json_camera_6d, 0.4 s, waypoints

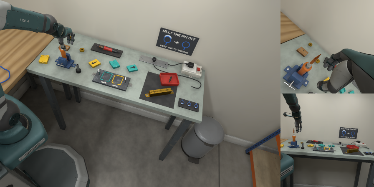R -382 -253 999, -14 57 81, 29 -76 58, 41, tips 15 19 124, 24 75 125, 6 75 125. Base. Camera 860, 14 -60 -79
{"arm": {"position": [-0.382, -0.253, 0.999], "rotation": [-0.949, -0.311, 0.058, 0.286, -0.764, 0.579], "gripper": 0.041, "thumb": [0.015, 0.019, 0.124], "index": [0.024, 0.075, 0.125], "middle": [0.006, 0.075, 0.125]}, "base": [0.000, 0.000, 0.000]}

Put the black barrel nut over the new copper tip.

{"arm": {"position": [-0.352, -0.172, 1.060], "rotation": [-0.916, -0.382, 0.123, 0.374, -0.706, 0.602], "gripper": 0.041, "thumb": [0.015, 0.019, 0.124], "index": [0.024, 0.075, 0.125], "middle": [0.006, 0.075, 0.125]}, "base": [0.000, 0.000, 0.000]}
